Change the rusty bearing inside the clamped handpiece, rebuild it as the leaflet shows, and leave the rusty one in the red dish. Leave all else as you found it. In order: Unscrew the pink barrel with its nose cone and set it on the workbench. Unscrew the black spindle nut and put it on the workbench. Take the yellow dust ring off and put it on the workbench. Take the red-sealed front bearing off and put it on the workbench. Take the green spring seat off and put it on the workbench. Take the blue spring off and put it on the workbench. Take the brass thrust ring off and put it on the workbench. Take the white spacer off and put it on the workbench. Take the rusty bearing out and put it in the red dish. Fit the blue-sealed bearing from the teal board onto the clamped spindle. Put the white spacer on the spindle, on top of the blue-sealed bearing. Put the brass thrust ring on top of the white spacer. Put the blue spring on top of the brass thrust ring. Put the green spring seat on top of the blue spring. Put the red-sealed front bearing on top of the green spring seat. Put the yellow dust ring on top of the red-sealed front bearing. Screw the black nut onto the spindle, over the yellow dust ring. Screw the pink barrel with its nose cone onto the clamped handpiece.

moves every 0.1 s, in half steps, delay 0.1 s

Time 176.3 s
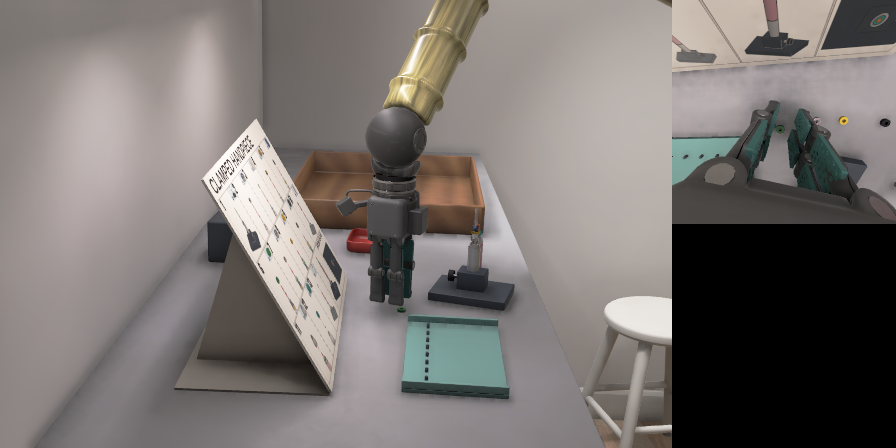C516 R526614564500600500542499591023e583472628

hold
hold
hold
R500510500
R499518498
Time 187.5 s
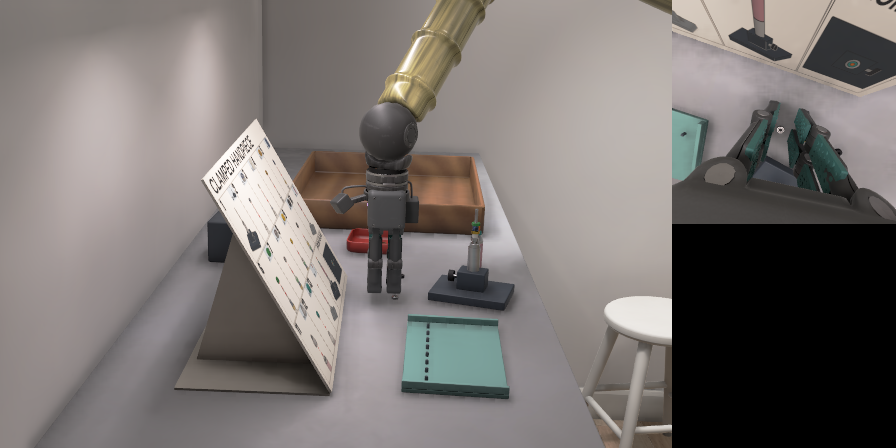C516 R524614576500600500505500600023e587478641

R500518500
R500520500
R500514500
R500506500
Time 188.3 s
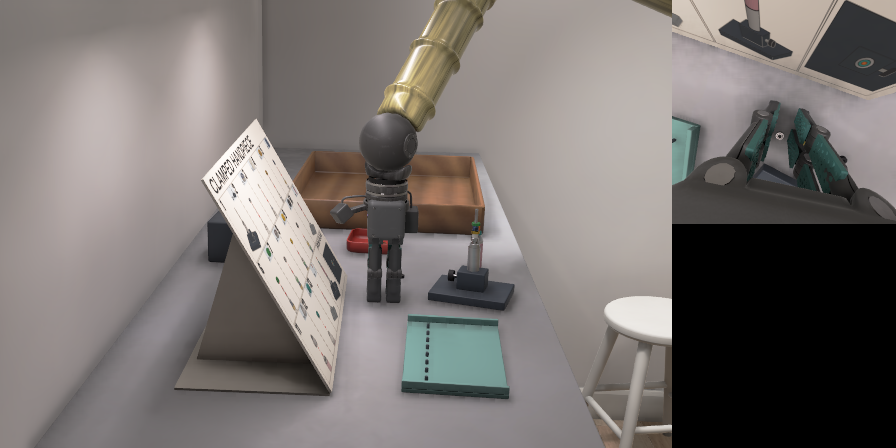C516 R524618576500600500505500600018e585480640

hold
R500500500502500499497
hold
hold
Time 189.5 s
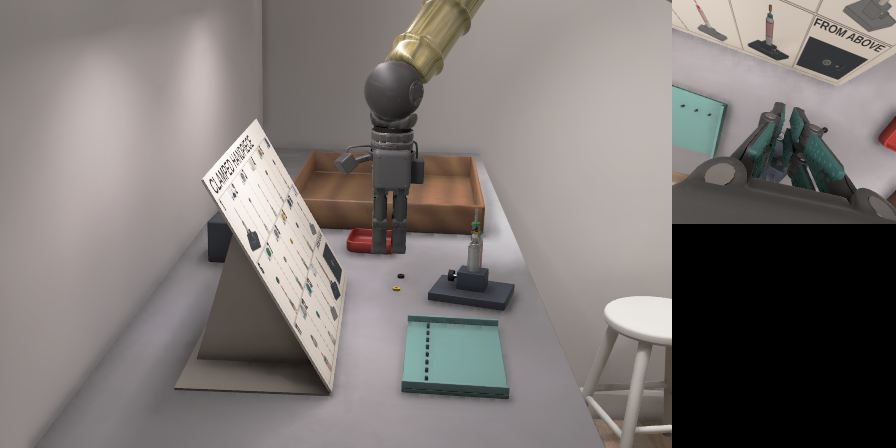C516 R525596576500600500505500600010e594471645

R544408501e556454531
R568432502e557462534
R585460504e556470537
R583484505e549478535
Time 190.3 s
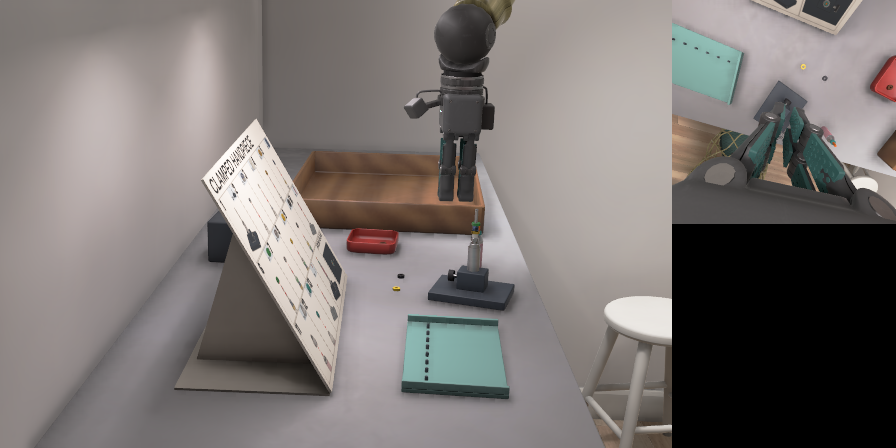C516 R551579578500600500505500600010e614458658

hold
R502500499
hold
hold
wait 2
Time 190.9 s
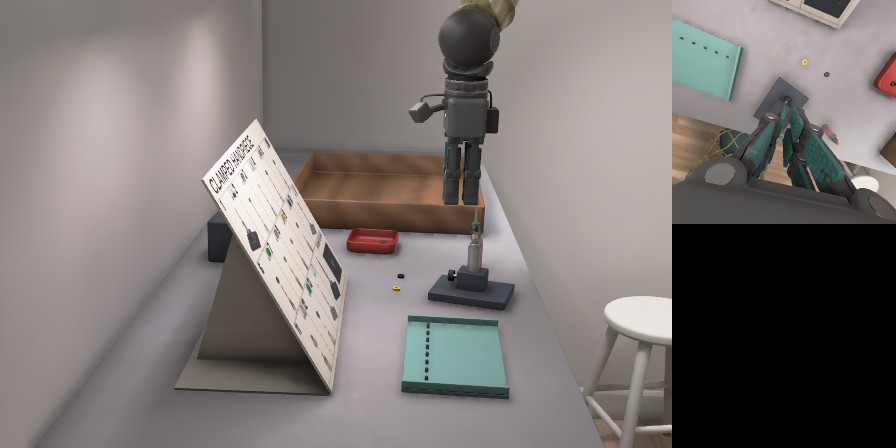C516 R552580578500600500505500600010e614458658

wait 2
R506502498
R512506498
R512506498
R508506498
R504506499
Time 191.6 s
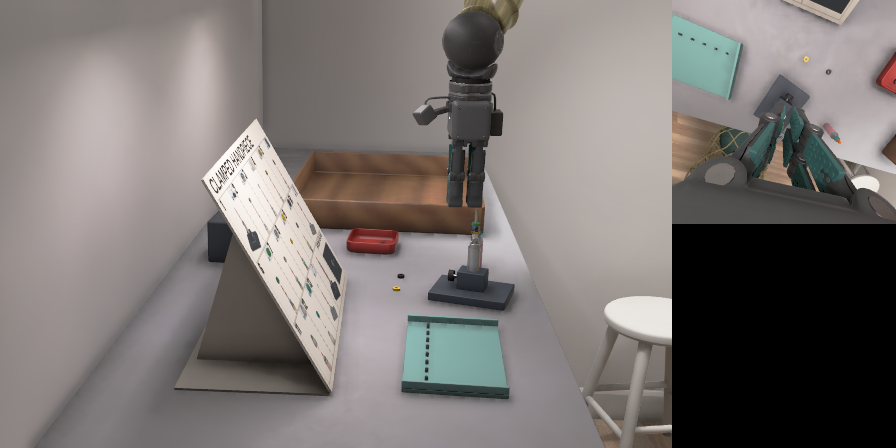C516 R554581578500600500505500600010e614458658

R502506499
hold
R500502500
hold
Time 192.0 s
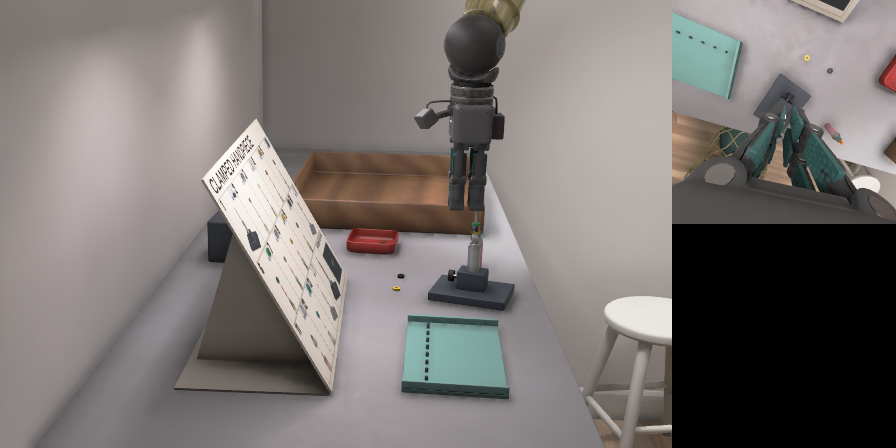C516 R554582578500600500505500600010e614458658

hold
hold
R500514500
R500524500e487512500
R500524500
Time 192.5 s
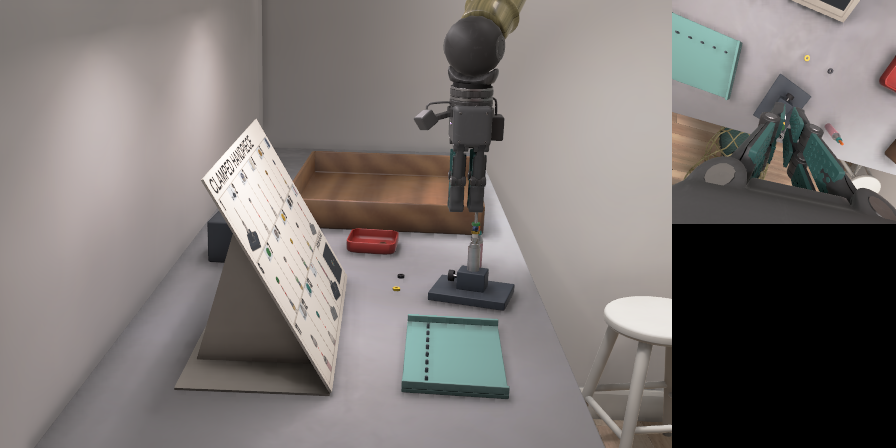C516 R554584578500600500505500600010e613458657

R502520499
hold
hold
R500500500
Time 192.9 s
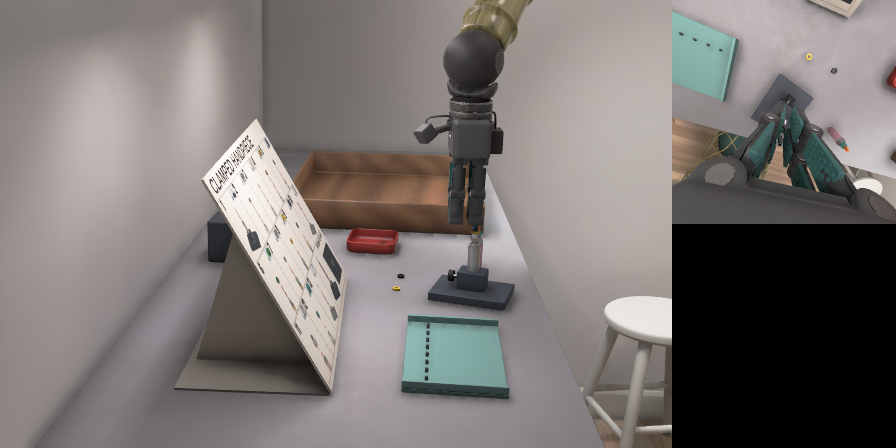C516 R554588578500600500505500600010e611460657

hold
hold
R500500500500500500513
hold
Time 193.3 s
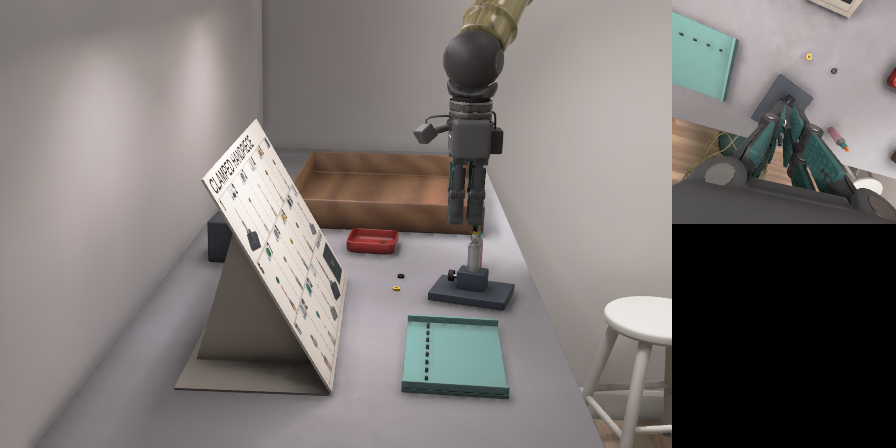C516 R554588578500600500505500600010e611460657

hold
R501498497
R501496497
R501488497
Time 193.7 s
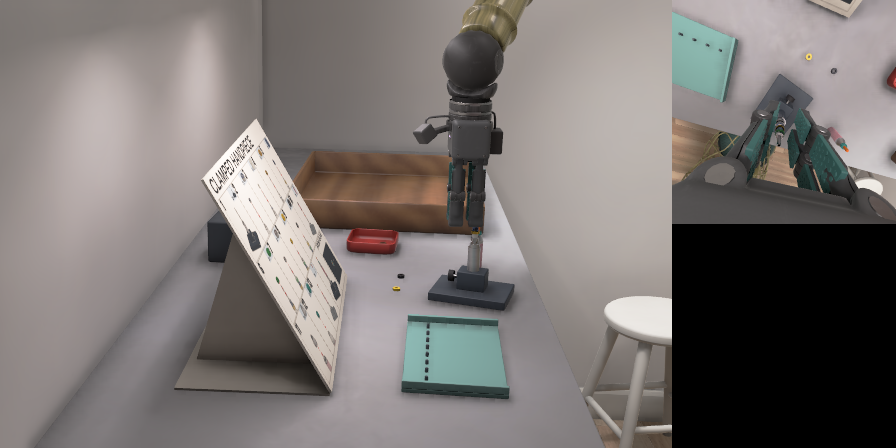C516 R554588578500600500505500600023e611460657

R500478500
R500466500
R497460499e518492511
R475464506500504500500e509498508
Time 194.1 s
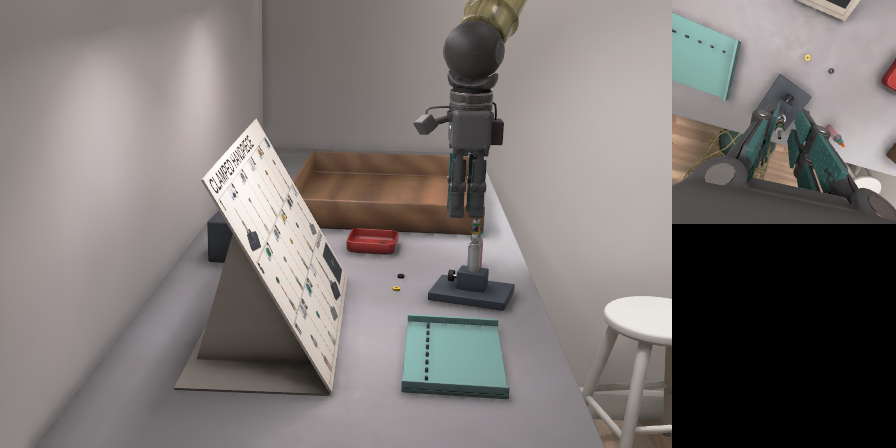C516 R554583578500600500505500600023e613458658

R446476515500510500500e496502499
R425490522500522500500e481506487
R414504525500532500500e472510479
R419528523500536500500e462516474
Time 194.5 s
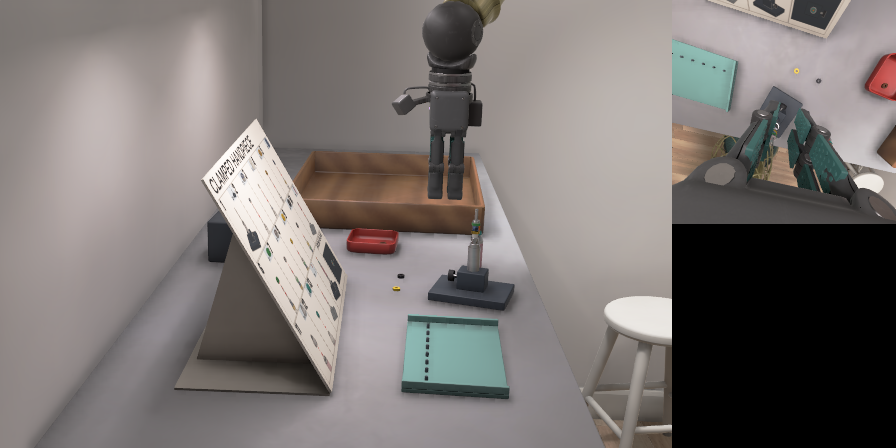C516 R544578581500600500514500599023e613459658

R431552522501536502500e456522472
R449572518501530502500e454526473
R466586513501520502500e454532475
R479592507501510502500e455538478
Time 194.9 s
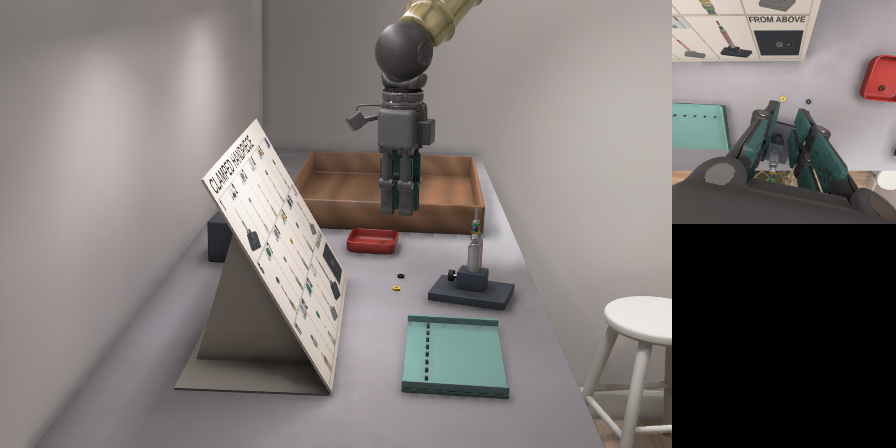C516 R529588586501600500538500592023e603463652

R489588504e460538481
R496576501e468532485
R500560500e475528489
R501542497e483520493
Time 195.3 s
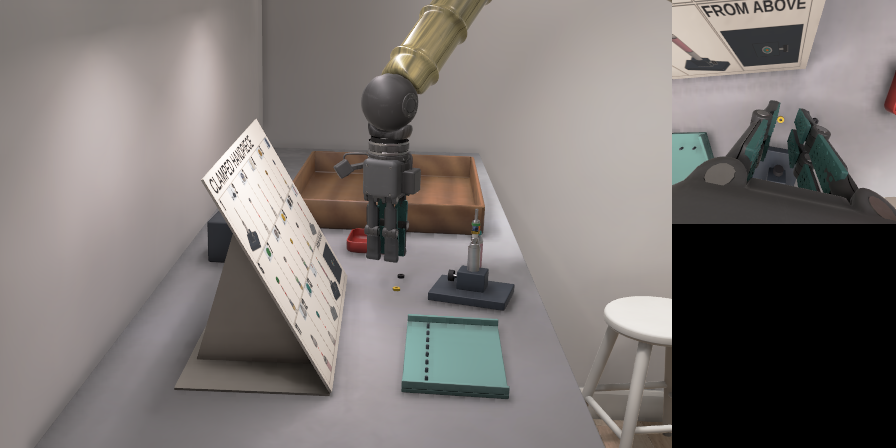C516 R525607587501600500543500591023e594472647

R501528497
R499514498
R502508499
hold
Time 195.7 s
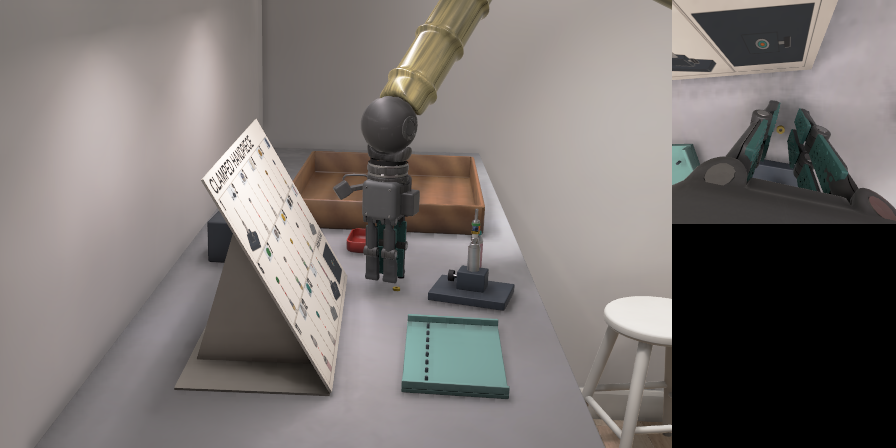C516 R525614587500600500542500591023e591475646

hold
hold
R502508499
R504518499
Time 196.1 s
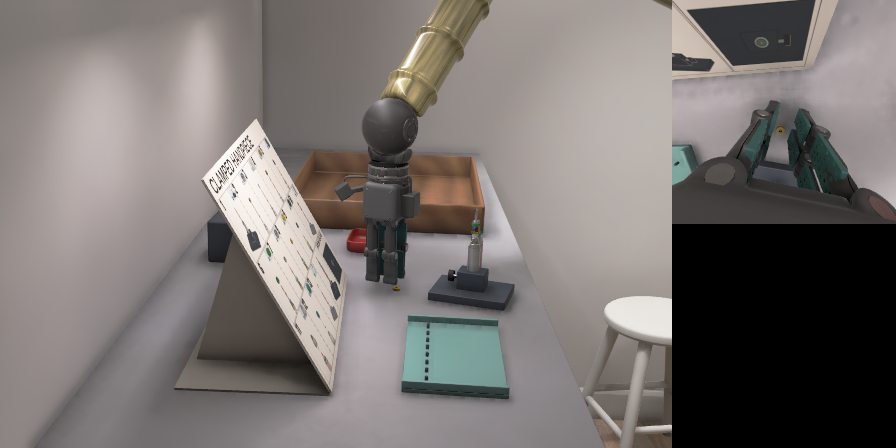C516 R525614587500600500542500591023e591475646

R502518499
R502512499
R502508499
R502504499
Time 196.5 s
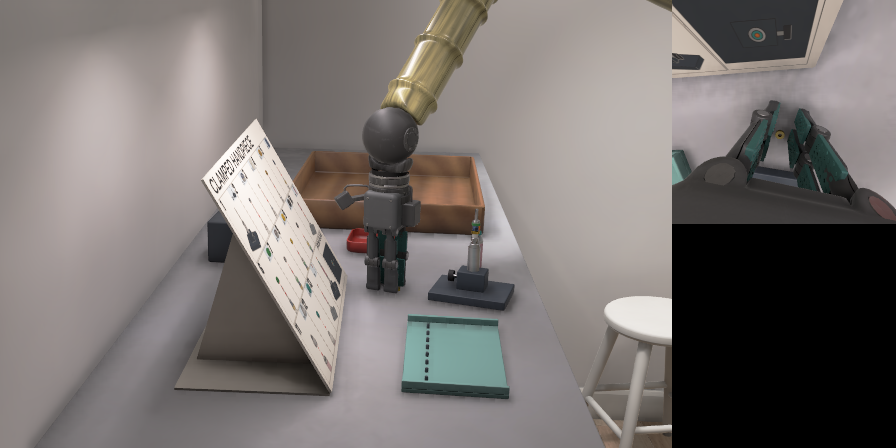C516 R526618587500600500542500591023e590476645

R502502499
R502502499500500500490
hold
hold
hold
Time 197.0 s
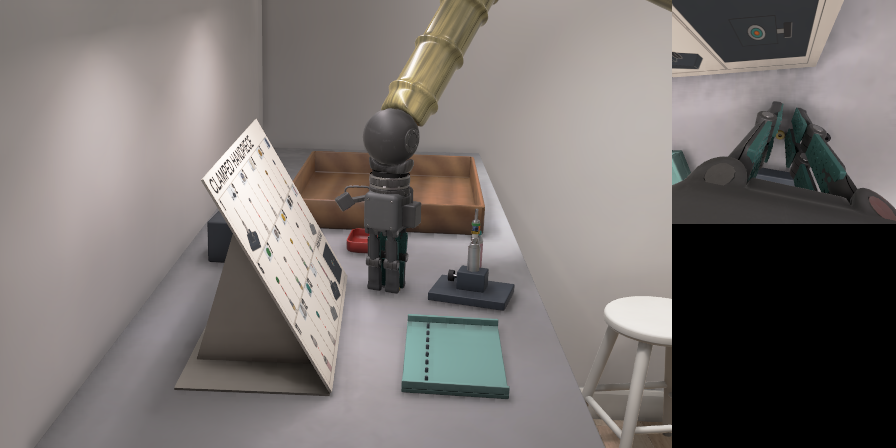C516 R526618587500600500542500591013e590477645

R500500500500500500496
hold
R500500500500500500497
R501500497502500499497
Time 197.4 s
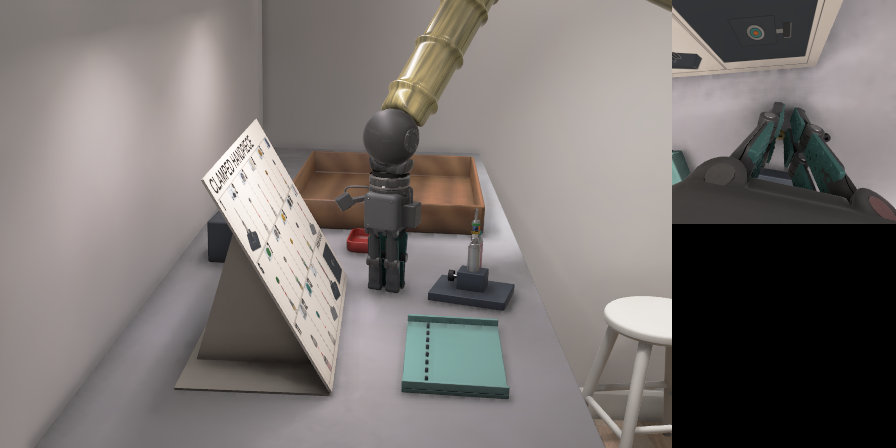C516 R526618587500600500542500591012e590477645

hold
R502500499500500500500
R500500500
hold
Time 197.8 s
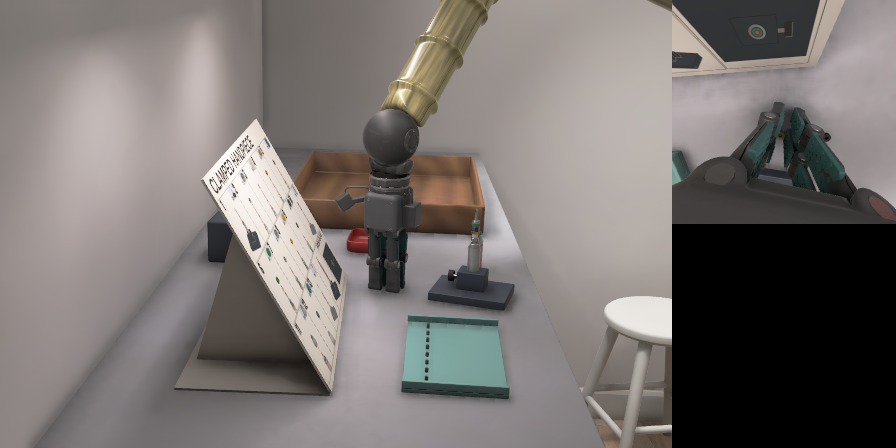C516 R526618587500600500542500591011e590476644

hold
R502480499e509494510
R502458499e519482515
R502430499e531468518
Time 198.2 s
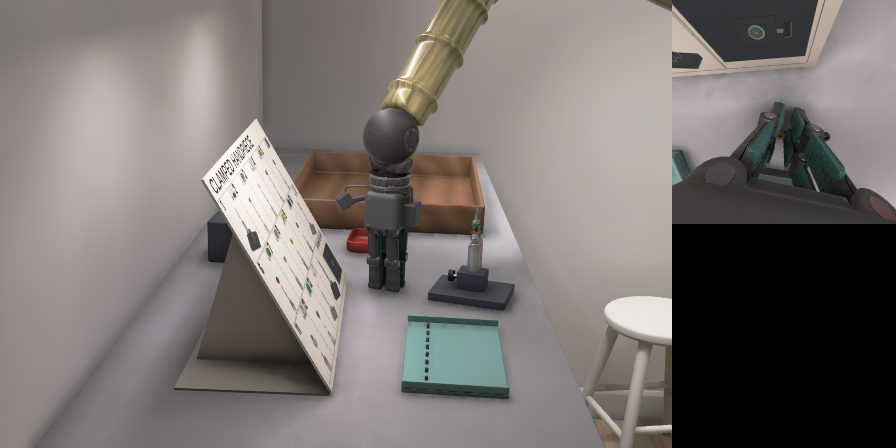C516 R526617587500600500542500591011e590476645

R505410496e540458519
R509398495e545454522
R515394493500498500500e546454519
R526398490500490500500e549456522
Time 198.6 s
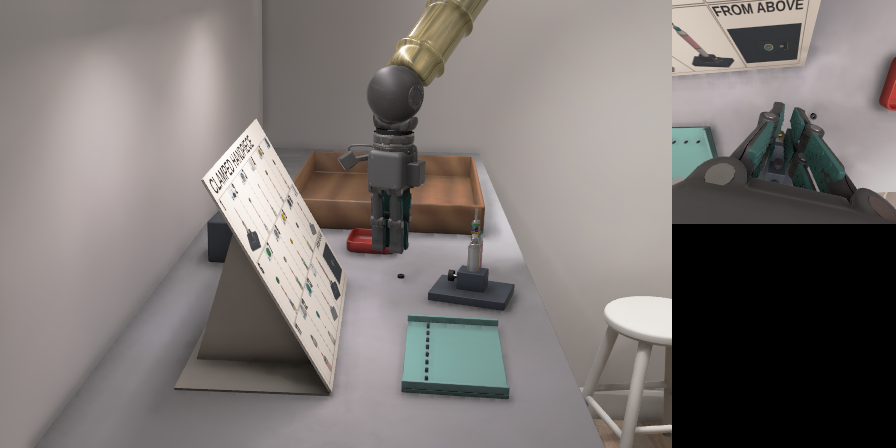C516 R527599587500600500542500591011e599468649

R539408483500480500500e550462524
R560432477501468497500e545472523
R577460471501460497500e539484523
R578484469501462497500e528492521
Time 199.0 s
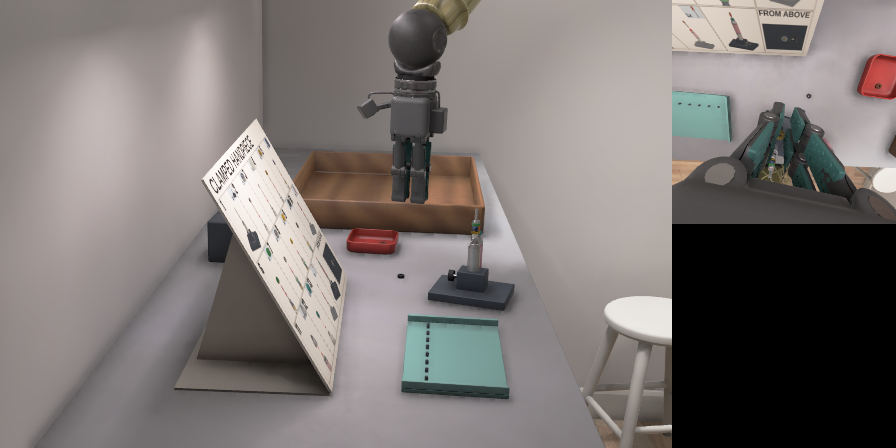C516 R533581584499600500532501595011e610459655

R569498474499468498500
R551510482499480498500
R531516490500492500500
R515512495
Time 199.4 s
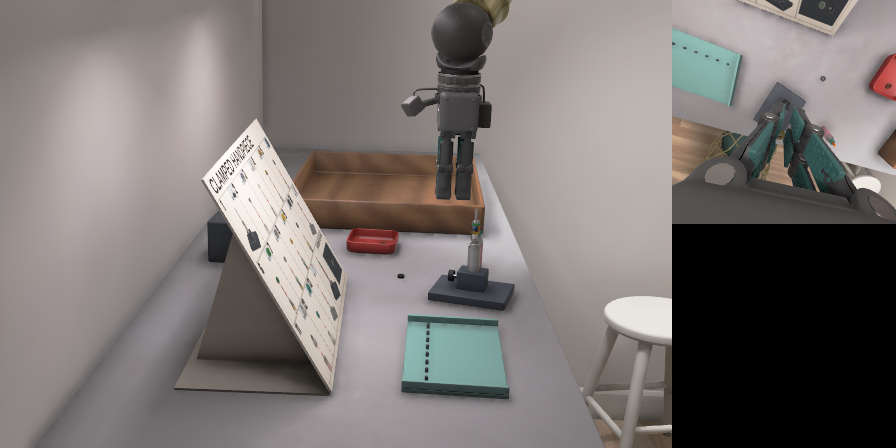C516 R550579578500600500506500600011e614458658

R505504496499498498500
hold
hold
hold
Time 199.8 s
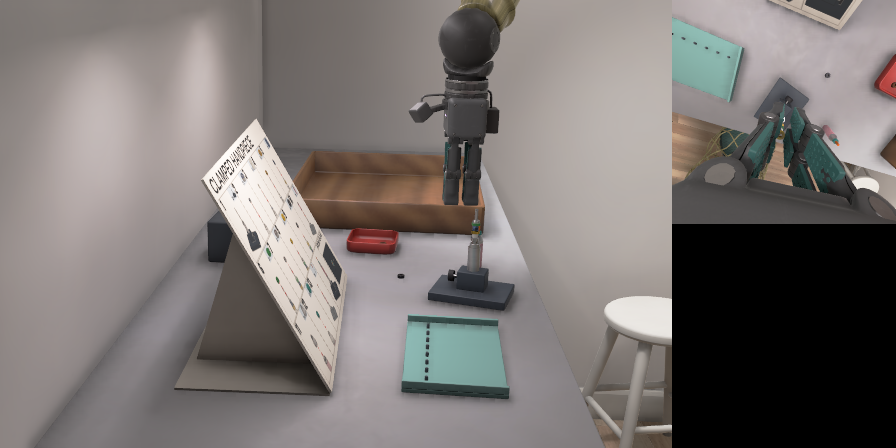C516 R552580578500600500504500600011e614458658

hold
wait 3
R508502499
R515506500
R512506498
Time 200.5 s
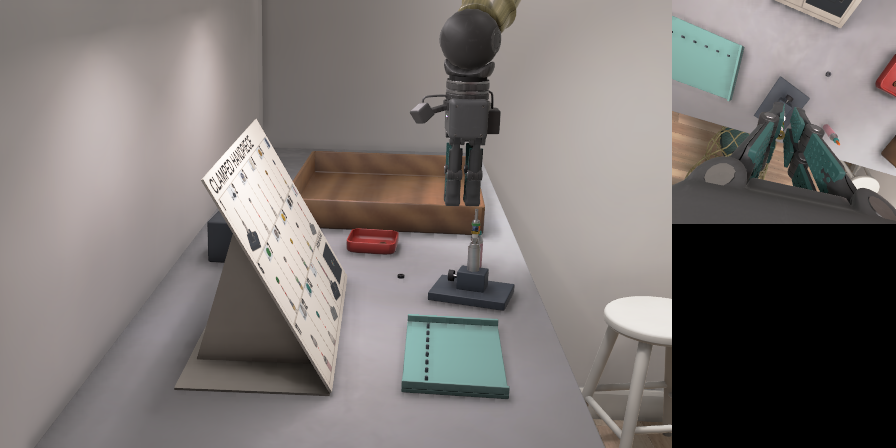C516 R553581578500600500504500600011e614458658

R508506498
R504506499
R502506499
R500504500
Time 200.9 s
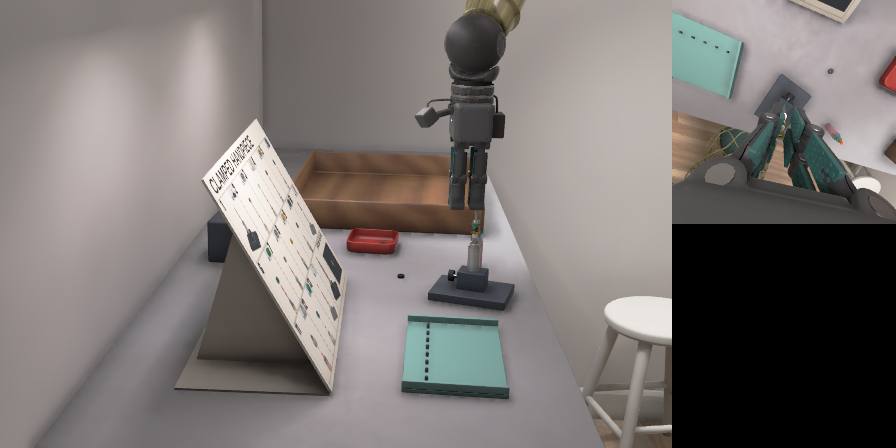C516 R555582578500600500504500600011e614458658

hold
R500502500
hold
hold
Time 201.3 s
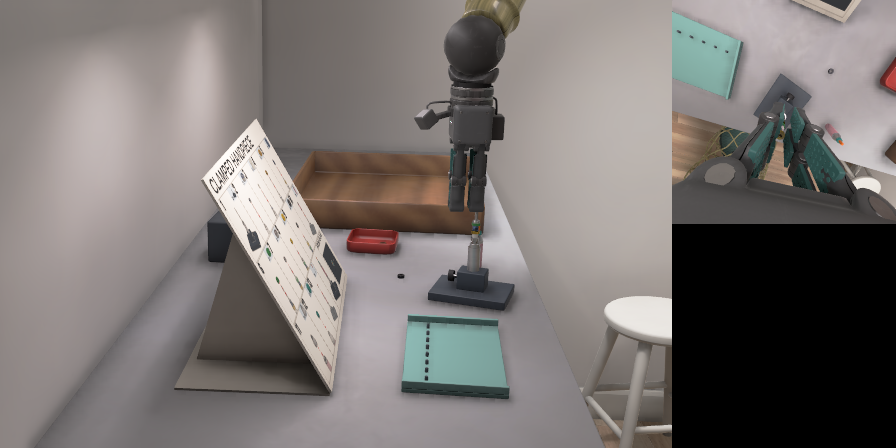C516 R554583578500600500504500600011e614458658

R502510499e494506500
R502520499e489508497
R500520500e490508495
R499514498e492506496
